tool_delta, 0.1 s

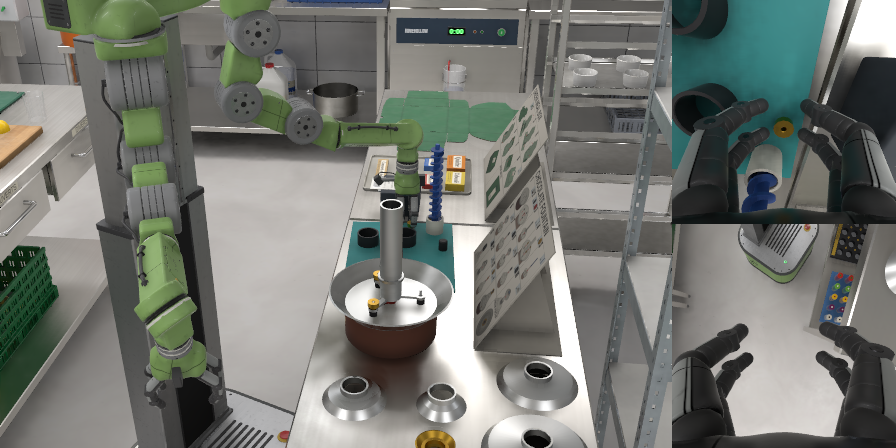R -290 972 1154, -3 94 34, 99 -1 10, 75, tips 18 -45 147, 18 45 147, -18 45 146, -18 -45 147. L 167 1114 2035, -1 100 0, 0 0 100, 33, tips 19 24 147, 18 -24 147, -18 -24 147, -18 24 147. Base. Camera 1149, -1 48 87, 100 3 0

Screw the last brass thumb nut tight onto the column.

R500500500500500500501t500500500i500500500m500500500r500500500 L501499510500500500501t500500500i500500500m500500500r500500500 B500500500
